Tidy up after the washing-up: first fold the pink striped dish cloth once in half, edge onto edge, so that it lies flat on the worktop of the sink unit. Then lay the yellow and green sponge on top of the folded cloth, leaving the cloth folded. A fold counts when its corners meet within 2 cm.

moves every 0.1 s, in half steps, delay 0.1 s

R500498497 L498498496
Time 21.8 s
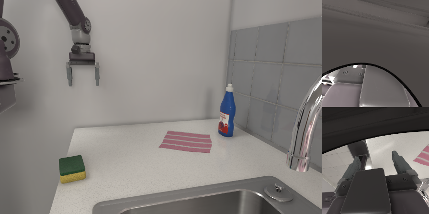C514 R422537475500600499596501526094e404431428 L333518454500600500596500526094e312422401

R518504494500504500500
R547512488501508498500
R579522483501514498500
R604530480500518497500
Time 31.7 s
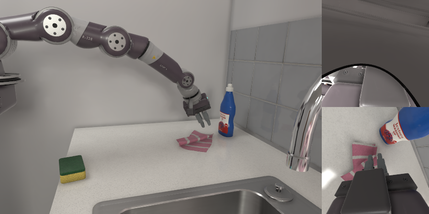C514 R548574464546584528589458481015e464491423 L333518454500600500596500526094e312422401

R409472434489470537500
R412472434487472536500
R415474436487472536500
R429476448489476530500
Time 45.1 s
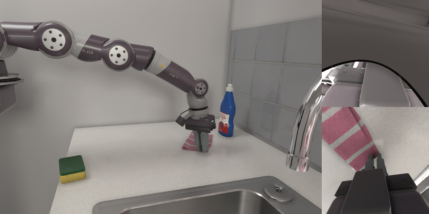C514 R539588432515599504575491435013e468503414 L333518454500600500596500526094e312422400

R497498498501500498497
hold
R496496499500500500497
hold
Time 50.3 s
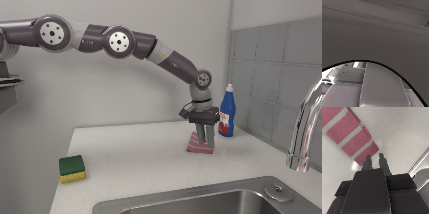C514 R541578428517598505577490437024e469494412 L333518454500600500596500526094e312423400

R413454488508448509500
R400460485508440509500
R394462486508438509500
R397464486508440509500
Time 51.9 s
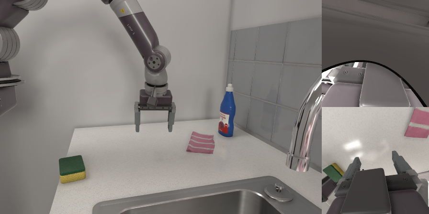C514 R492563417495597524599502512094e454453400 L333518454500600500596500526094e312423400

R393502445506482502500
R392502444506480502500
R392502444506480502500
R392502444506482502500
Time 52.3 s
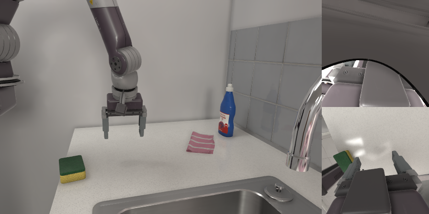C514 R473564407492596528597502524094e445446392 L333518454500600500596500526094e312423400

R392502444504482501500
R393502445504480501500
R398502449503482502500e466492456
R418500459503486502500e475494463
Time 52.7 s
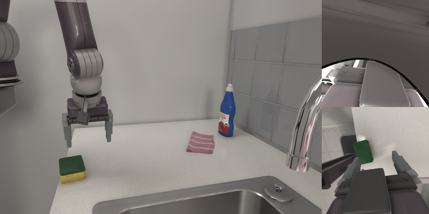C514 R447564394487594531592500538094e436443383 L333518454500600500596500526094e312423400

R441500472503488502500e484496472
R468502485e493500487
R489500494e498500496
Re502498501
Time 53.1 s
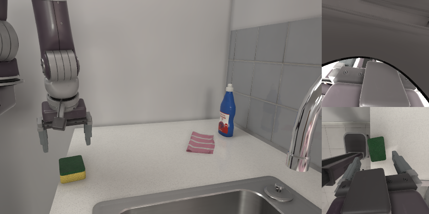C514 R437564389485593532590499544094e431443377 L333518454500600500596500526094e312423400

hold
hold
hold
R498500499
hold
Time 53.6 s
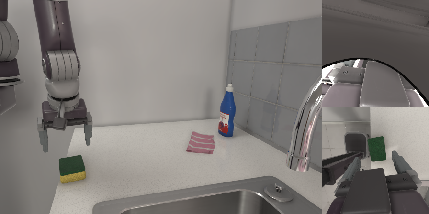C514 R437564389484593532590500544094e431442377 L333518454500600500596500526094e312423400

hold
hold
R497520508
R494542518500502500500e504540511 Le500502500
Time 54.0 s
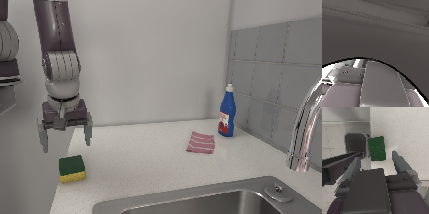C514 R437565389484593532590500544094e432443377 L333518454500600500596500526094e312423400

R494556521500504500500e495556516 Le499502502
R495560519e492560514 Le500500500
R496558512e495558509 Le502500501
R496550505500502497500e496550505 Le499500502
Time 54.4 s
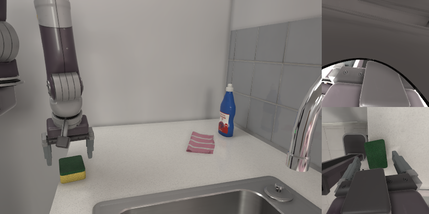C514 R436578393484593532590501543094e432454379 L333518454500600500596500526094e312423400

R497538500e496538502 Le499500502
R498526499e496528502 Le499500502
R498514499e500514503
Re502504501
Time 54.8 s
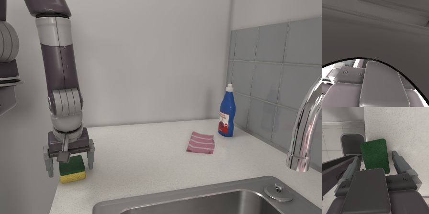C514 R436585393485593532591500542094e432463379 L333518454500600501596500526094e312423400

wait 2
R498498499500500500500
R498498499500500500460
R498498499500500500460
R497498500500500500468
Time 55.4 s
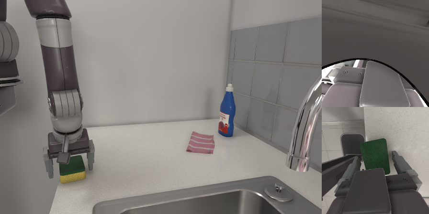C514 R436586393485593532591500542083e432464379 L333518454500600500596500526094e312423400

hold
hold
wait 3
R500496500
R500480500
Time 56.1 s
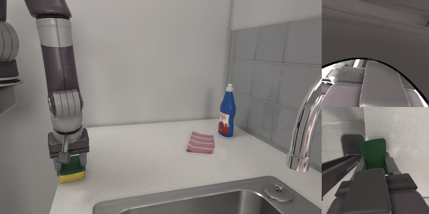C514 R436586393485593532591500542053e432463379 L333518454500600500596500526094e312423400

R503462502
R509450507500504500500
R519446512500510500500
R522454514500512500500
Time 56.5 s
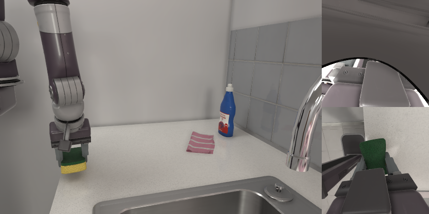C514 R438578394486594532592500540053e430457381 L333518454500600501596500526094e312423400

R520468513502510501500
R512484507503506500500
R503494502
hold
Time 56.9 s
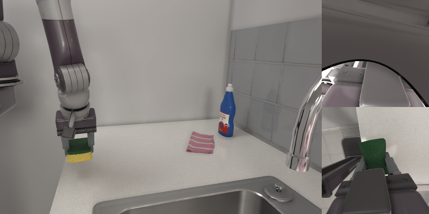C514 R442572396488594533594500535053e428452383 L333518454500600500596500526094e312423400

hold
R525498517500506500500
R557498534500514500500
R583498547501518498500
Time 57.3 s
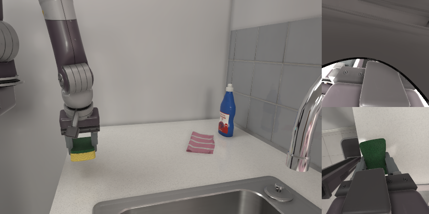C514 R446572399489594534595500532053e429452384 L333518454500600501596500526094e312423400

R598498553501522498500
R604498558501524498500
R606496560504524498500
R606496560504524498500
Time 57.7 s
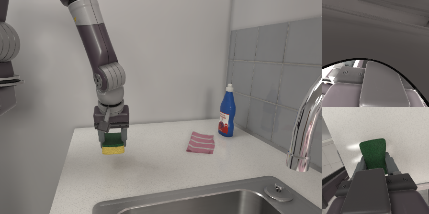C514 R467572410494594535599500516053e438455391 L333518454500600501597500526094e312423400

R606496560502524497500
R606496560502524497500
R604496558501524498500
R604496558501526498500
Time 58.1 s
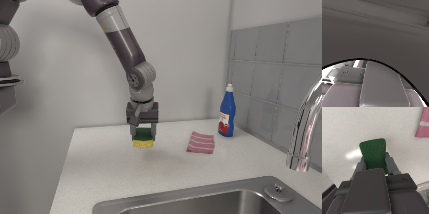C514 R490572423501593536600500499053e447461398 L333518454500600501596500526094e312423400

R606496560502526497500
R607496558501524496500
R605496557501524496500
R605496557502524497500
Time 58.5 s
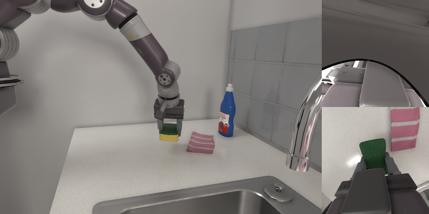C514 R512572435507593535598499481053e457469405 L333518454500600501596500526094e312423400

R605498557502524497500
R599512555502524497500
R587528548502522497500
R558540530501514496500
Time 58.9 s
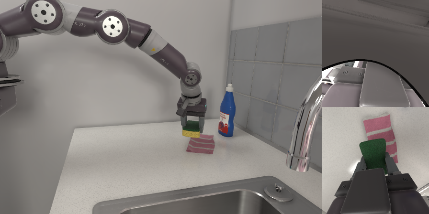C514 R532573446513593534594499467053e465485412 L333518454500600501596500526094e312423400

R527546514
R508538503
R498528499501502498500
R497514498
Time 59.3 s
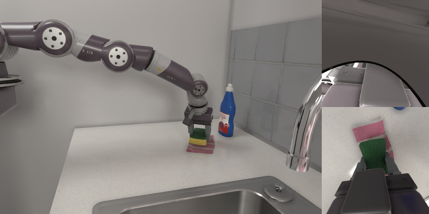C514 R540583450516593533592498461053e468504414 L333518454500600500596500526094e312423400

hold
R498498499
hold
hold
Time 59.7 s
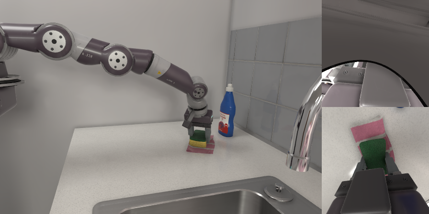C514 R540585450516593534592498461053e467507414 L333518454500600500596500526094e312423400

hold
hold
hold
R496496499
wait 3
R497496498500500500532
hold
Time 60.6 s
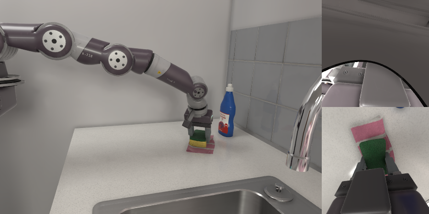C514 R540585450516593534592498461053e467507414 L333518454500600500596500526094e312423400

hold
hold
hold
hold
R495488496e503476500
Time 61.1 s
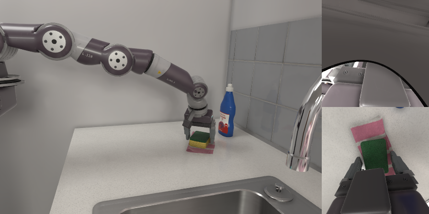C514 R540585450516593533592498461085e467507414 L333518454500600500596500526094e312423400

R493472489e507442498 Le503500500
R484448482e503414492 Le500500500
R476428476e495396491 Le500502503
R466416476e486392489
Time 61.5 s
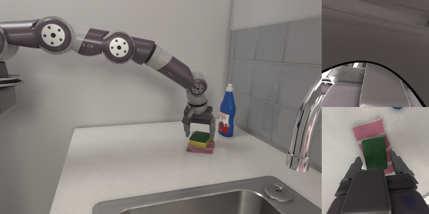C514 R539580448517593534592498461085e468495414 L333518454500600500596500526094e312423400

R458412480
R457420484
R463436486
R476456492
